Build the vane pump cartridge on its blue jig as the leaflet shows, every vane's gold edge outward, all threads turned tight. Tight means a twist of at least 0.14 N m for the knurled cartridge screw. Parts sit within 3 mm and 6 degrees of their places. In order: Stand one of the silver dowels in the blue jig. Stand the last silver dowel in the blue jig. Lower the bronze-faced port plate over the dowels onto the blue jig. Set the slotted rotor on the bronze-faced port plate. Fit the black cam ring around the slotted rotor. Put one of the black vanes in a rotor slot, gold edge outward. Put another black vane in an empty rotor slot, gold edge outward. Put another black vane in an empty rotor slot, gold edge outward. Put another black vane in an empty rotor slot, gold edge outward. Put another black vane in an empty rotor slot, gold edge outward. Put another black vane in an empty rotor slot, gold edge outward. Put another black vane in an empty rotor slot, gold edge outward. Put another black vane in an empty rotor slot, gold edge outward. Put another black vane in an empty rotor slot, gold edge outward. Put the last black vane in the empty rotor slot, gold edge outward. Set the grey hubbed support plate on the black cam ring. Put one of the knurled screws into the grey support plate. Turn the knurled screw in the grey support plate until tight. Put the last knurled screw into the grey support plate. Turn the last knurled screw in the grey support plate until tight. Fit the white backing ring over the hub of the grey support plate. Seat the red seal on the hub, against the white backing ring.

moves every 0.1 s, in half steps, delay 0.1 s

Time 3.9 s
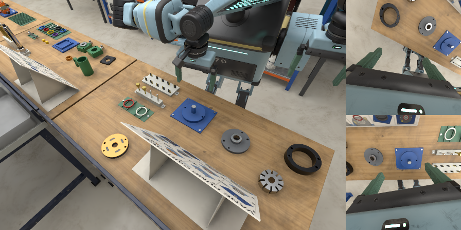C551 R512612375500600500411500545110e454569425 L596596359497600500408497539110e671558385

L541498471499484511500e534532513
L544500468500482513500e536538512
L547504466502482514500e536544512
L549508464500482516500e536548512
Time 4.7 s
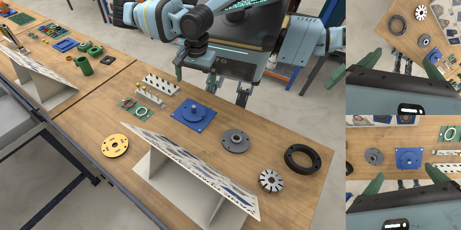C551 R512612375500600500411500545110e454569425 L615598344476597497404477515110e686577389

L532540463507488518500e517572486
L522546464507492515500e510570481
L512550461509494514500e502566475
L499554462510496512500e496568467
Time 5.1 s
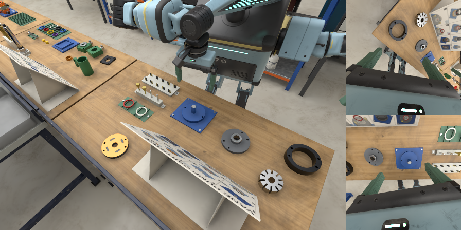C551 R512612375500600500411500545110e454569425 L624607335462593500407462503110e690592386

L488554463509500511500e488562461
L476554465509504508500e478560456
Re500500500 L465552467509506505500e470554449
L453548466507508502500e465542446
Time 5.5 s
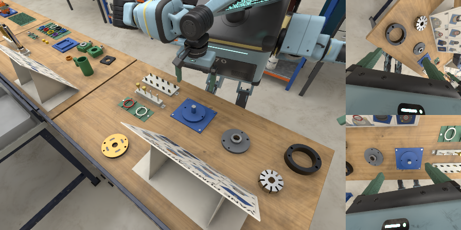C551 R512612375500600500411500545110e454569425 L622619327454589506411454500110e687607378

L445542468506510500500e458534444
L437538472505512496500e454526445
L433532476502514493500e449514446
L432526478501514492500e444508445
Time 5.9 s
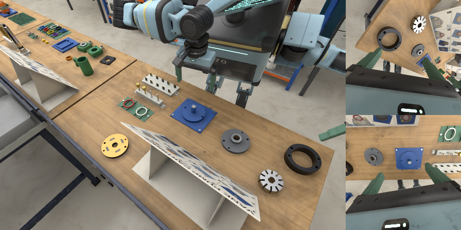C551 R512612375500600500411500545110e454569425 L611629320455588515411454504110e678614366

L432520481498514488500e445498450
L433516483494514487500e440492451
L436508483493514485500e444484458
L442504486491514484500e444472461
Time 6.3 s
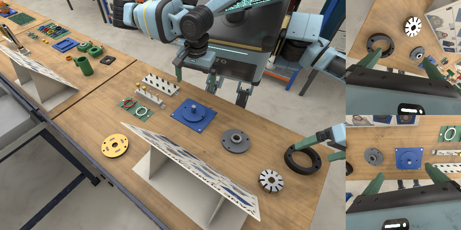C551 R512612375500600500411500545110e454569425 L596634316464592518409461514110e665614354

L447500487490512482500e445468465
L453496487490510482500e446468470
L458492488489508483500e451468476
L464492488489508483500e455466480
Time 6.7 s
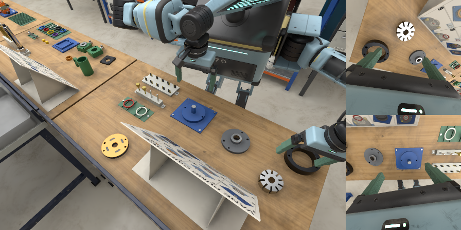C551 R512612375500600500411500545110e454569425 L584634313478596515406475525110e653608347

L471490488489508483500e463466487
L475490489487506485500e467468489
L478488490488504486500e468472493
L485488492490504488500e475476495
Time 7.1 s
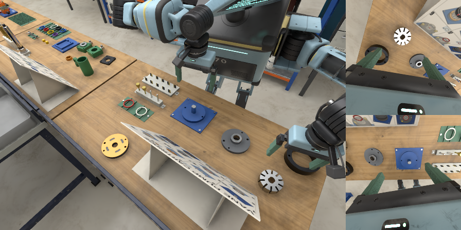C551 R512612375500600500411500545110e454569425 L578632310489599509406487531110e644601344

L488488492492502491500e479474497
L491492495494502492500
L493494495495502494500
hold
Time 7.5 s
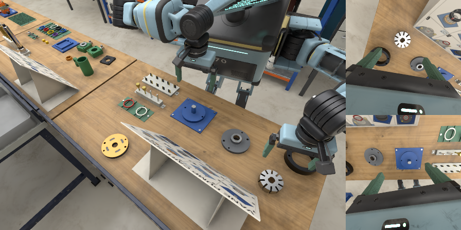C551 R512612375500600500411500545110e454569425 L574630309499600502406498534110e639596343

L499498498
hold
hold
hold
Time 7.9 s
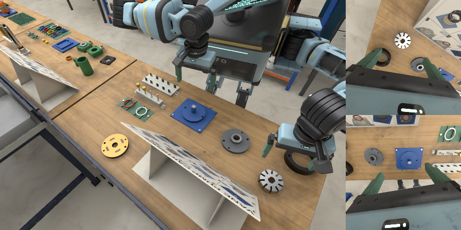C551 R512612375500600500411500545110e454569425 L574629308500600500406500534110e638595342

R491508508500502500460 L500518500500500500485
R480516517500504500460 L500536500
R462530529500506500460 L500554500
R447542542500508500460 L498562501
